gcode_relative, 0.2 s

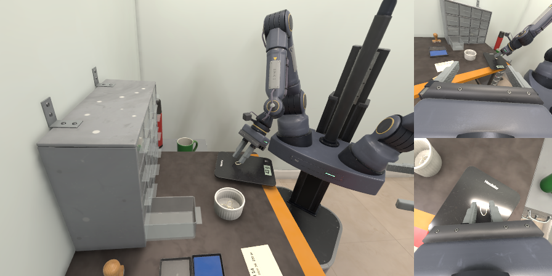R 428 -237 796, 50 -22 -84, -39 -92 0, 28. L 489 183 965, 19 -96 -21, -97 -22 13, 110. Camera 1051 51 1256, -70 -50 -50, -62 78 8

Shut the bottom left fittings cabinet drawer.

T1 G91 G1 X5.0 Y0.7 Z20.6
T2 G91 G1 X0.0 Y-0.1 Z0.0
